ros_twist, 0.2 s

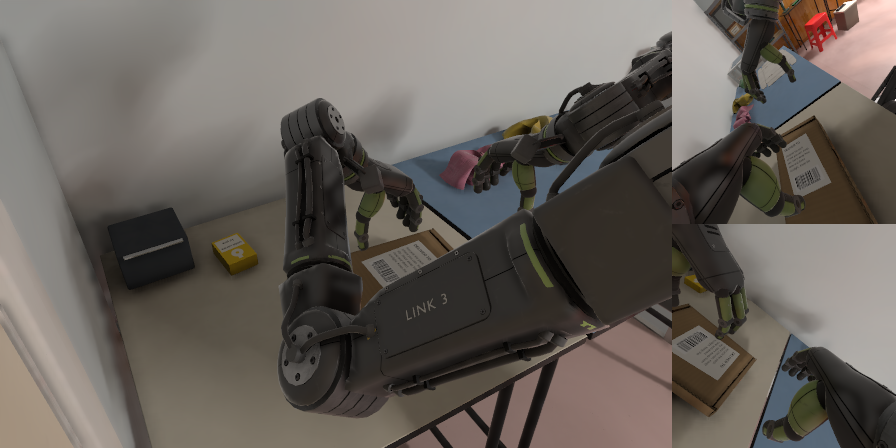R 388 -20 163, 10 -1 -100, 99 -5 10, 75, tips 15 2 124, 21 92 125, 4 92 125, -13 93 122, -27 93 108. L 441 157 141, 0 -2 -100, 0 100 -2, 73, tips 15 -3 124, 21 -91 126, 4 -91 125, -13 -91 122, -27 -92 108. Base. Camera -68 534 616, 71 -40 -59, -51 -86 -3

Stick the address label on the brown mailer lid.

right_twist: {linear: {x: 0.000, y: 0.000, z: 0.000}, angular: {x: 0.00, y: 0.00, z: 0.00}}
right_gripper: {position: 0.075}
right_thumb: {thumb_x: 0.000, thumb_y: 0.000, thumb_z: 0.000}
right_index: {index_x: 0.000, index_y: 0.000, index_z: 0.000}
right_middle: {middle_x: 0.000, middle_y: 0.000, middle_z: 0.000}
right_ring: {ring_x: 0.000, ring_y: 0.000, ring_z: 0.000}
right_little: {little_x: 0.000, little_y: 0.000, little_z: 0.000}
left_twist: {linear: {x: 0.003, y: 0.005, z: 0.004}, angular: {x: 0.00, y: -0.01, z: 0.02}}
left_gripper: {position: 0.075}
left_thumb: {thumb_x: 0.000, thumb_y: 0.000, thumb_z: 0.000}
left_index: {index_x: 0.000, index_y: 0.000, index_z: 0.000}
left_middle: {middle_x: 0.000, middle_y: 0.000, middle_z: 0.000}
left_ring: {ring_x: 0.000, ring_y: 0.000, ring_z: 0.000}
left_little: {little_x: 0.000, little_y: 0.000, little_z: 0.000}
cmd_vel: {linear: {x: 0.000, y: 0.000}, angular: {z: 0.00}}
